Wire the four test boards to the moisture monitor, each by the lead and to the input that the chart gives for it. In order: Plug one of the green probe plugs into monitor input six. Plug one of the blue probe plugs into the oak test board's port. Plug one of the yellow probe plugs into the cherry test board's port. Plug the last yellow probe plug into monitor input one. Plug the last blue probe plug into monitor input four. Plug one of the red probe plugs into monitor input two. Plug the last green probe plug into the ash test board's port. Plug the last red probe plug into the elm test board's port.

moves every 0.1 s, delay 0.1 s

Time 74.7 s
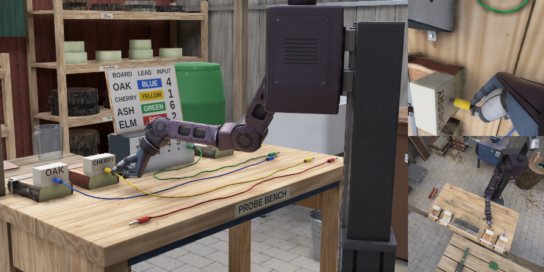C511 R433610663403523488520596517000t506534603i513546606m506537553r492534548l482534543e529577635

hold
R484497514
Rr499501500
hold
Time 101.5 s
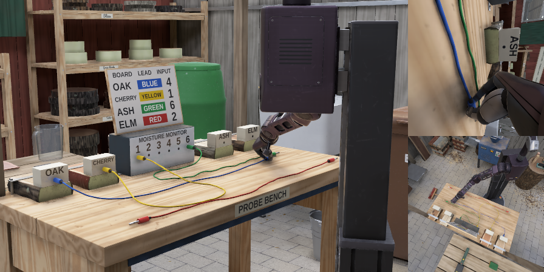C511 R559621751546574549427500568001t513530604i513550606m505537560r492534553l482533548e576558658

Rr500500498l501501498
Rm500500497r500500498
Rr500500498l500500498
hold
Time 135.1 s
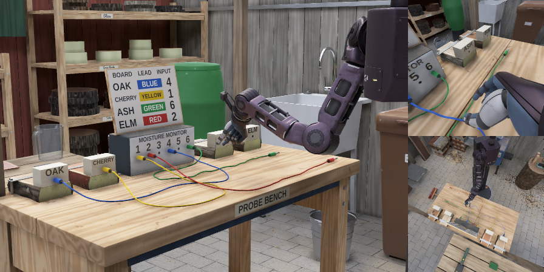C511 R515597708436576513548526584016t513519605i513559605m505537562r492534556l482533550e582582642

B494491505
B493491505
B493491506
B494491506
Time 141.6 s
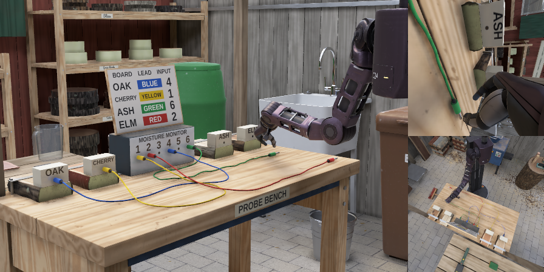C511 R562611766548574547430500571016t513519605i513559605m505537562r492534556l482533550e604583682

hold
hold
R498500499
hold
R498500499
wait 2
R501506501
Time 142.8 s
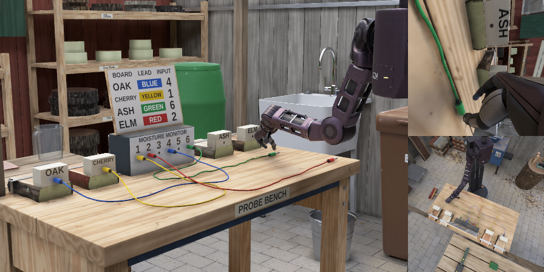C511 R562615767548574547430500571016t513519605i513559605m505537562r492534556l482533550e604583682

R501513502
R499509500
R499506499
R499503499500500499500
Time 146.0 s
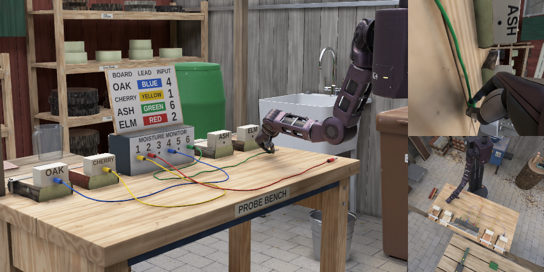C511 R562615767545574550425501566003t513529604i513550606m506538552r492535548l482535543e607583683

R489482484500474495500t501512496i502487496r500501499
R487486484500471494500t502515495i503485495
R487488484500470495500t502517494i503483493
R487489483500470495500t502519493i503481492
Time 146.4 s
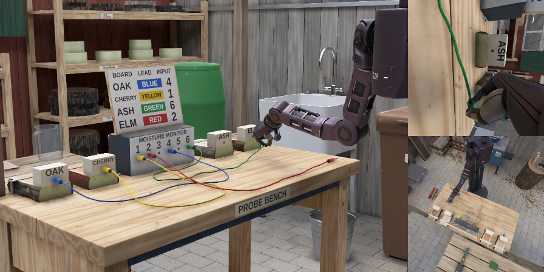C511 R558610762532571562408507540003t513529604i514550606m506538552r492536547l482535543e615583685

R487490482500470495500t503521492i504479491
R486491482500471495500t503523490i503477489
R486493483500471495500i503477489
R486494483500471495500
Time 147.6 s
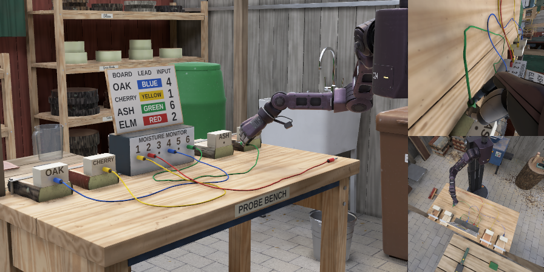C511 R537607749470571563427526436002t513529604i514549606m506538552r492536547l482535543e629561715

R484507514500494499500
R491503507
Rt503516494i502483493
R499500499t502510497i501489496
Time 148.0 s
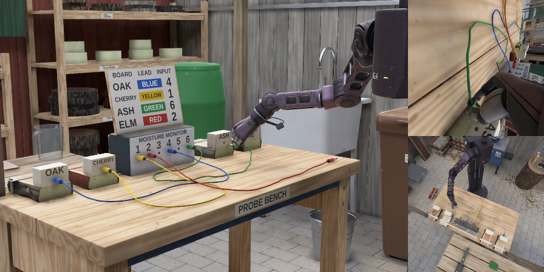C511 R532609754466572561433526431002t513529604i513549606m506538552r492536547l482535543e619558719

Rt503511496
Rt501511496
R499500500
R498500502500499500500
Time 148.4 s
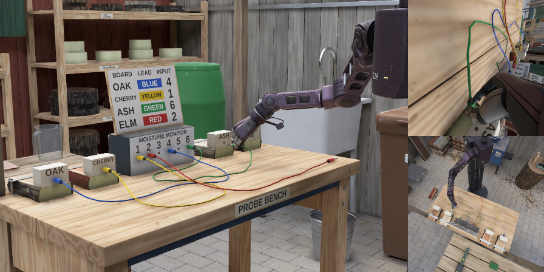C511 R532610754466572561433526431003t515529604i513550606m506538552r492536547l482535543e619558719

R497499504500498500500
R497499505500497500500
R497499505
R496499504
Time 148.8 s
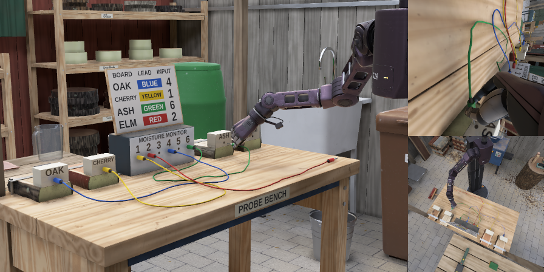C511 R531609757464572559435526429003t514529604i513550606m506538552r492536547l482535543e618557719

R496499504501499500500
R495499504
R495500504
R495500503
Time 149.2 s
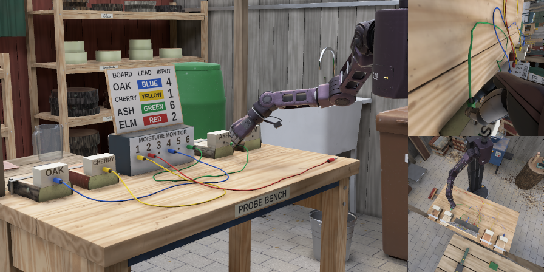C511 R530609758464572559435526429003t514529604i513550606m506538552r492536547l482535543e616557719

R495500503t499511497
R494499503
R494499504500499500500t498512496i502487495
R493499506499496500500t498514495i503485494
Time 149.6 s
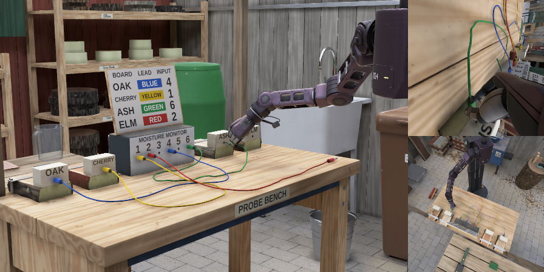C511 R528609760463572559436526428003t515529604i513550606m506538552r492536547l482535543e613556719

R494500506499495499500t498517494i503483493
R493499506500494499500t498518493i504480492
R494500504499494499500t500511496i502489495
R496500502499495499500t501511495i502488494
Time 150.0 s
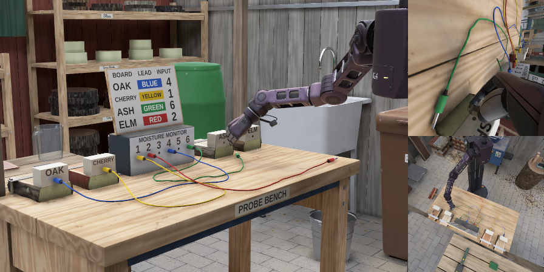C511 R526609762461573556441526424000t513535602i514543604m506538552r492536547l482535543e609555719

R497499501499496499500t500499502i500501502m500498510r500498509l500498507
hold
R499500500t499500502i495500501r500499507
Rt500502500
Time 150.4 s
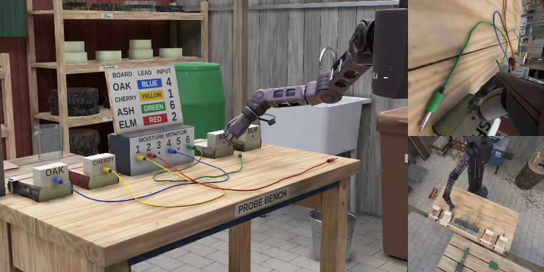C511 R525609762459574553444526421000t513533604i515544606m506536561r492534555l482533549e605554719

Rt501511496i501488495m500501499r500500499l501500499
R501499497t502513495i503486495r500500498
R505496493500501500500t501504498i501496498m500500499r500500499
R510492489500504501500t501491500i499509500m500500501r500500501l500500501
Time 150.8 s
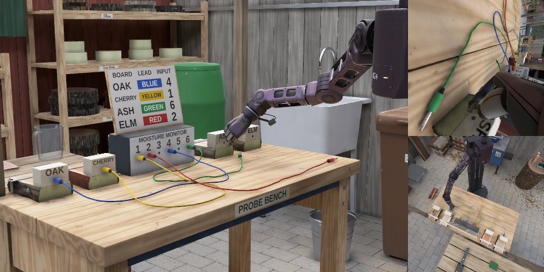C511 R526609762459574553444526421000t512536604i519542605m506537561r492534554l482533549e605554719

R511490489499513503500t500484500i495517500
R509490491498522505500i497516500
R505491494497528507500i498511500
R502493496497529508500
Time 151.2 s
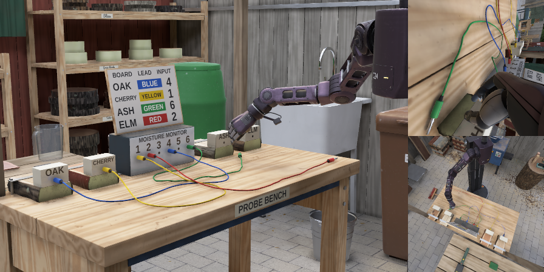C511 R530605759467573559429522433013t512522604i514557605m506537562r492534555l482533550e616555721

R500494498498529508500i499501500e508523482
R500495500498529508500e500529476
R500496501498529507500e494532471
R501500502498529507500
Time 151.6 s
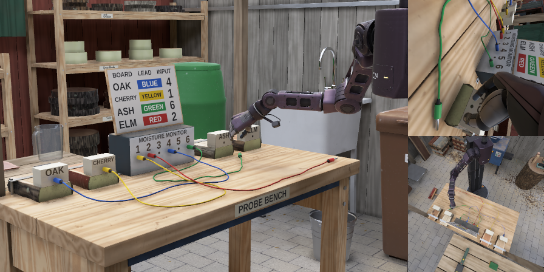C511 R531603759486573567406510469016t512520604i513559606m506537562r492534555l482533550e619566712

R502508503498528507500
R503516504498526506500
R504521503499519505500
R503521502500512503500
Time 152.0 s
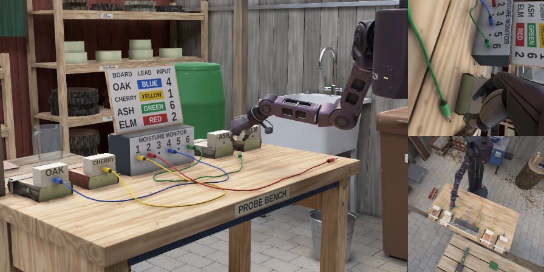C511 R533607761501574567400502499016t512519604i513559606m506537562r492534555l482533550e615573703

R502514501
hold
hold
hold
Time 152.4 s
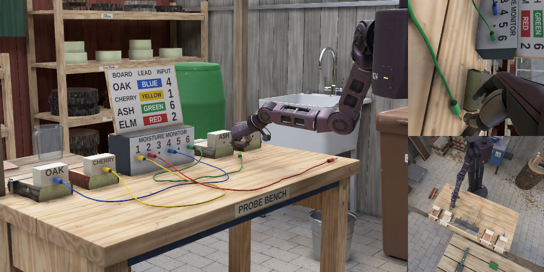C511 R534611761504574567400500506016t512519604i513559606m506537562r492534555l482533550e612576698

R499505502
R500511504
R500517506
R500518506
R499516504500501500500
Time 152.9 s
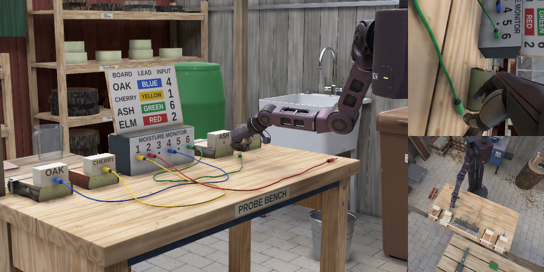C511 R534615763504574567400500506016t512519604i513559606m506537562r492534555l482533550e612576699

R499513502
R499510500
R500507499
hold
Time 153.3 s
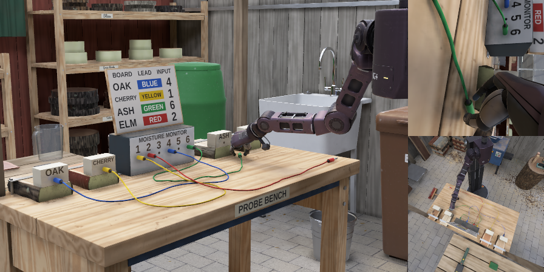C511 R534620764505574567400500507016t512519604i513559606m506537562r492534555l482533550e610576698

hold
hold
Rt500504501i500494500
hold
Rt500505500i500494500
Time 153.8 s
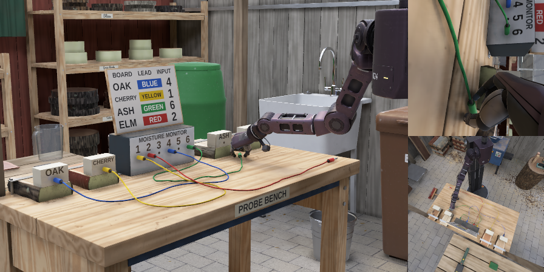C511 R534621764504574567400500507015t512520604i513558606m506537562r492534555l482533550e610576698

Rt501506500i501493500
Rt501506500i501494500
Rt500505500i501493500
Rt500502499i501495499
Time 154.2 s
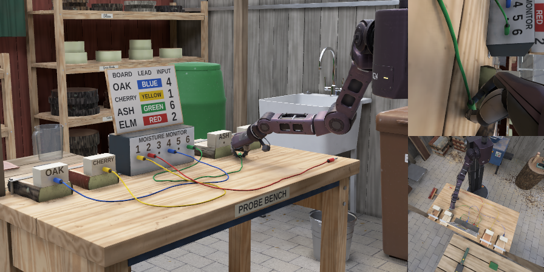C511 R534621764504574567400500507005t513526605i513551606m506537562r492534555l482533550e610576698

Rt501509497i502489496r500500499
Rt502517494i503482492m500500497r500500497l500500498
Rt502522491i504478489l501500498
Rt502520492i503481491
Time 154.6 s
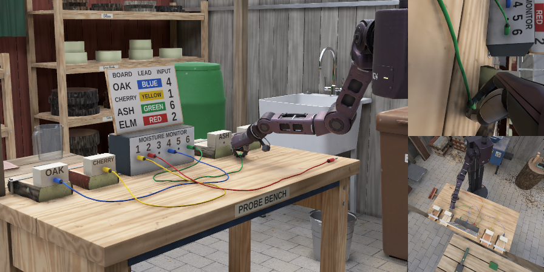C511 R534621764504574567400500507003t513527605i513549606m506537561r492534554l482533549e610576698

Rt501513496i502488496m500500497r500500498l501501498
Rt502511497r500500498
Rt504513496i499486495m500500497r500500498l500500498
Rt505516494i502484493m500500497r500500498l500500498
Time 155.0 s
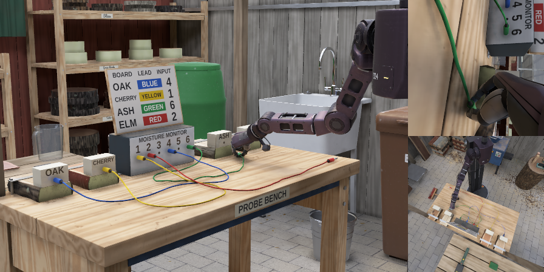C511 R534621764504574567400500507003t511528604i514549606m506537557r492534552l483533547e610576698

Rt504519493i503482492r500500498
Rt503521492i504480491m500500498r500500498l500500498
Rt502518493i501482492m500501498r500501498l500501498
Rt504520492i499480490
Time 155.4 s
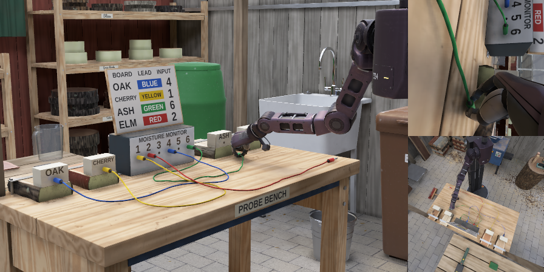C511 R534620765504574567400499507002t512528604i518548606m506537554r492534549l482533545e610576698

Rt506522491i503478490
R499500500r499501499l500501499
R499495500i503479490
R499486498500496499500t503516495i503485494
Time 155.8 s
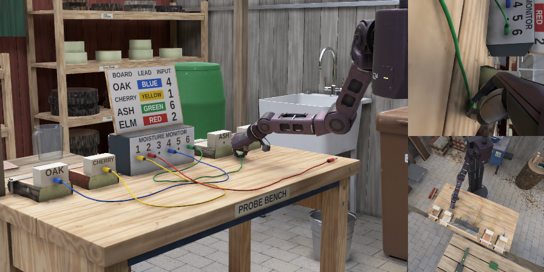C511 R534621764505574567400500507003t514528604i513548606m506538553r492535547l482535543e610576698

R500478494501490497500t501510497i502490496r500501499
R502476488502483495500t500510497
R503479484503477493500t500512496i501488495
R503483482503474492500t501514496i502486495
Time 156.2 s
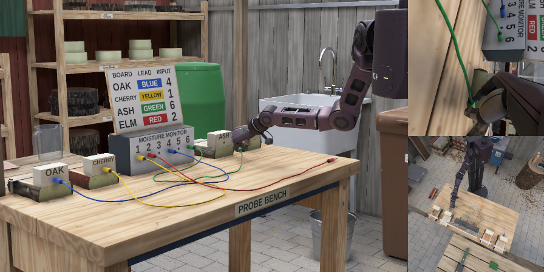C511 R535614763499573568400503496003t515528604i514549606m506538553r491536547l482535542e615574703

R502486482503472491500t501516495i503484494e523471531
R502488482503472492500t501518493i503482492
R502489483503472492500t501520492i503479491
R499493486502472492500t502521491i500476489
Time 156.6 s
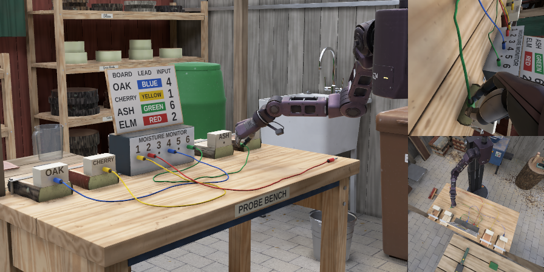C511 R535608756483571568409515462003t514528604i517549606m506538553r491536547l482535542e624564714

R495498492502473492500t505521491i499476488
R491504499502479494500i503477489
R490508505502487496500
R491507505501494498500t504518493i503480491
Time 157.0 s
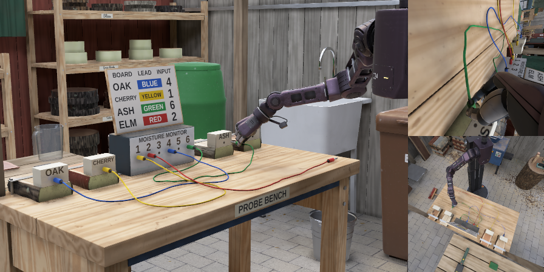C511 R534607753468572562429525435002t513529604i514549606m506538553r491536547l482535542e623550724

R495504503t502511496i502487495
Rt500509497i501489496
hold
Ri502489496
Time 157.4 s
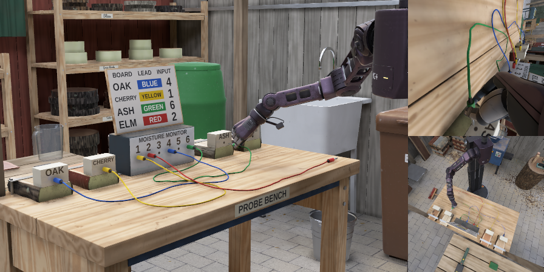C511 R532609754466572561433526431003t515528604i513549606m506538553r491536547l482535542e620550724

hold
R499500501
R498500503500499501500
R497500504
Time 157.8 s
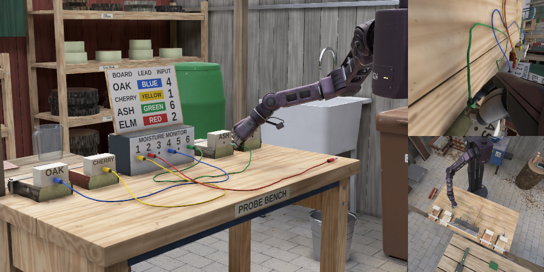C511 R532609755466572561432526431003t515528604i513549606m506538553r491536547l482535542e620550724

R497499503501499501500
R497499502
R498499502501499500500t499510497
hold
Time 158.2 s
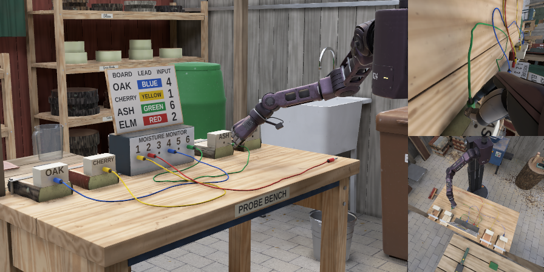C511 R531609756464571561433526430003t515528604i513549606m506538553r491536547l482535542e618550724

hold
hold
R499500499
R498500500
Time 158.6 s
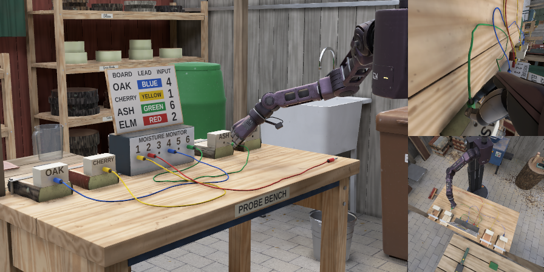C511 R531609757464571561434526430004t514527604i513549606m506538553r491536547l482535542e618550724

R498499500
R498499501
R498499500
R498500500
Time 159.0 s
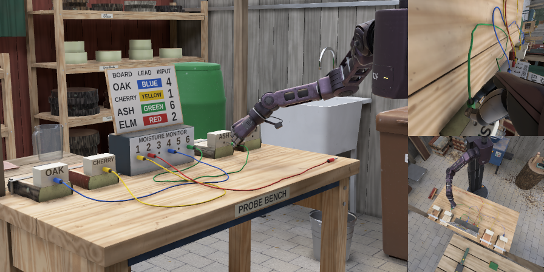C511 R530609757464571561434526430004t514527604i513549606m506538553r491536547l482535542e618550724

hold
hold
Rt499510497
hold
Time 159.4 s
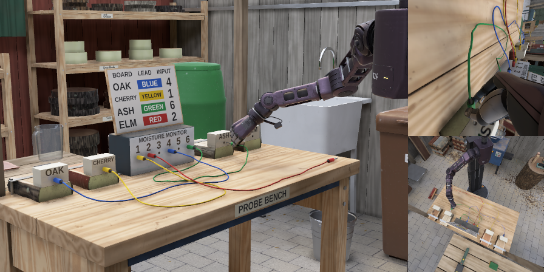C511 R530609757464571561433526430004t514527604i513549606m506538553r491536547l482535542e617550724

hold
hold
R499500499
R497500500500499500500
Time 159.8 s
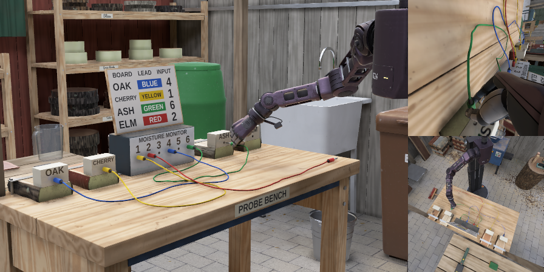C511 R530609757464571561433526430004t513527604i513549606m506538553r491536547l482535542e617550724

R496499501499498499500
R496500502
R496500503
R496500502
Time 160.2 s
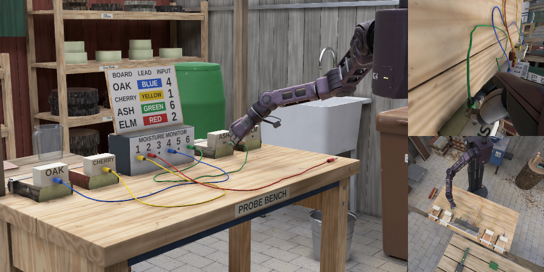C511 R529609758464572559435526429004t513527604i513549606m506538553r491536547l482535542e616550724

R495499502
R495500503
R495500504500499500500
R495500503500497499500
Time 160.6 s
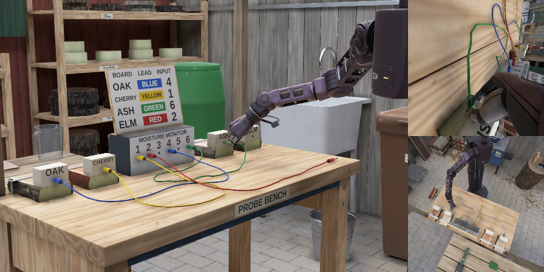C511 R527609760463572559435526428004t513527604i513549606m506538553r491536547l482535542e613551723

R495499503500495499500
R496499503499495499500
R495500504499495499500t499513496i502487495
R494500504499495499500t499515495i503485494
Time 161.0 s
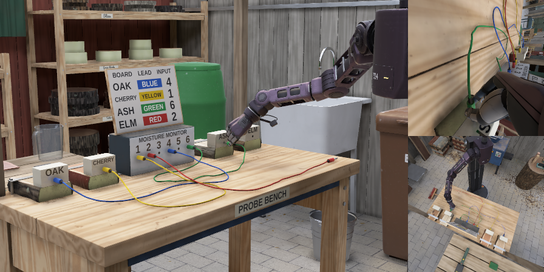C511 R527609761461573556440526424003t514527604i513549606m506538553r491536547l482535542e609551723

R494499504500495499500t499517494i503483493
Rt499519493i503481492
R498499500500499500500t499521492i502478490
Rt499522491i504477489
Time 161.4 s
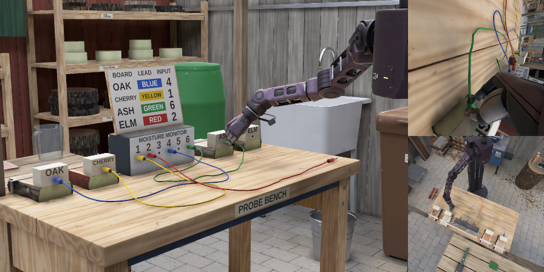C511 R526609762459574554444526421003t515528604i513549606m506538553r491536547l482535542e606551722

hold
Rt499518493i503480491
R499500499t500508498i502491497
R500500498t500499500i501501500
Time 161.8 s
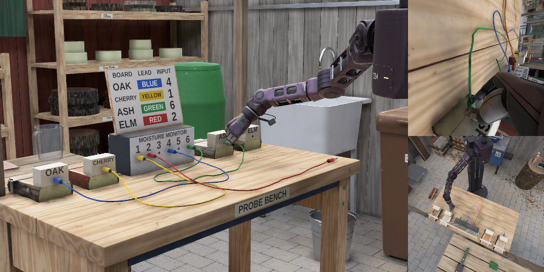C511 R526609762459574554444526421003t514528604i513549606m506538553r491536547l482535542e606551722

R500500498501502500500t500497500i501503500
R500499498501504501500t500495500i500504500
R502500496501506501500t499495500i499506500m500499503r500499503l500499503
R506500493501507501500t498503500i499499500m500499510r500498509l501498508
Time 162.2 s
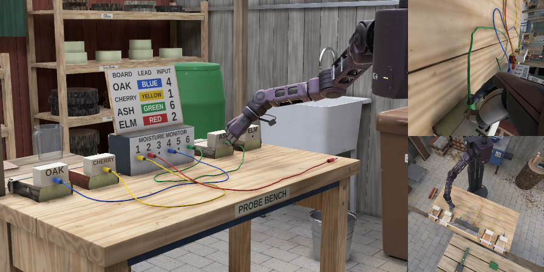C511 R526609762460573556441526424009t514524604i514553606m506538553r491536547l482535542e608551722

R508501490501506501500t498506500i499494500
R508501489501504501500
R506501492t500505500i501492499l500500501
Rt500505500i501492499
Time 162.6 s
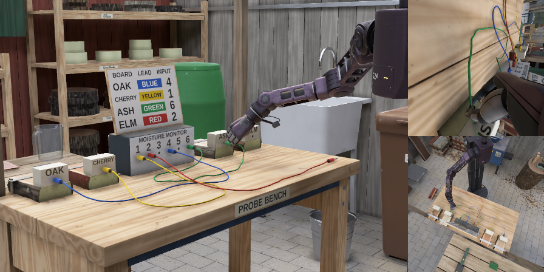C511 R529609759463572559435526428002t512529605i513549606m506537562r492534555l482533550e614550724

Rt500504500
Rt500502499i501496499
R497500501500499500500t501512496i502487495m500500498r500500499l500500499
R496500503500498500500t502520492i504480491m500500497r500500497l500500498
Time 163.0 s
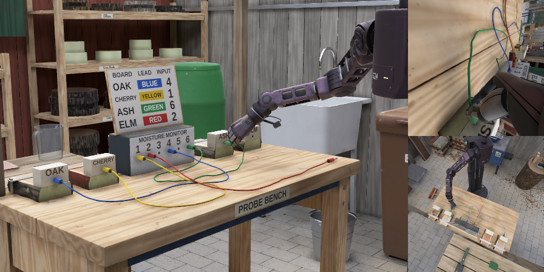C511 R529609758463572559435526428000t513530605i514544605m506537562r492534555l482533550e615550724

R495500504500496499500t502524490i504478489l501500498
R494500506499495499500m500500497l501500498
R492500507499494499500r500500498l501500498
R491500508499495499500m500500497r500500498
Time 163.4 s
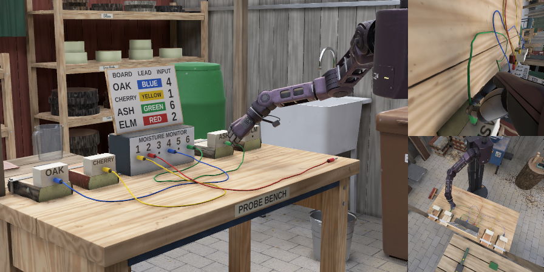C511 R529609759461573556439526425000t514532604i514544606m506537559r492534553l482533548e613550723

R490500508500496500500r500500498l500500498
R489500509
R489501509m500500498r500500498l500500498
R489500510
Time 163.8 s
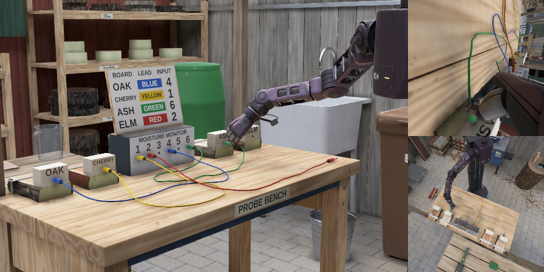C511 R527609760460574553443526422000t518533604i515546606m506537556r492534550l482533545e609551723

R488501511
R486501512m500500498r500501498l500501499
hold
R492500506
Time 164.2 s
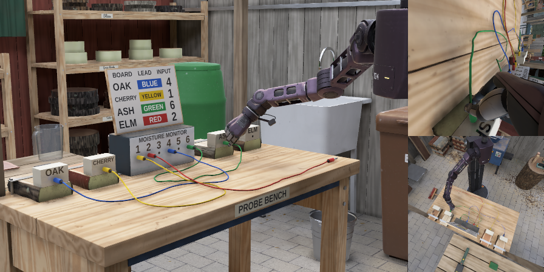C511 R526609762460574553443526422000t519533604i515545606m506537554r492534548l482534544e605551722

R493500506
hold
hold
R496500503502503501500
R499500500502505502500
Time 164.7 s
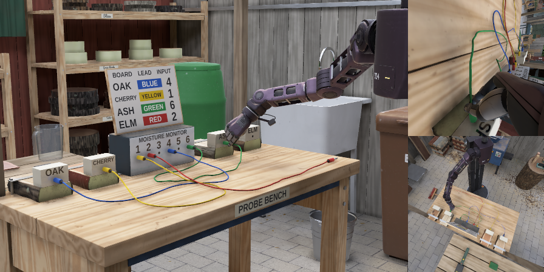C511 R525609762460574553443526422000t519533604i515545606m506537553r492534548l482534544e605551721

R501500498502506502500
R503500495501506502500
R503499495501504501500
Rt499518492i503480490m500501499r500501499l500501499
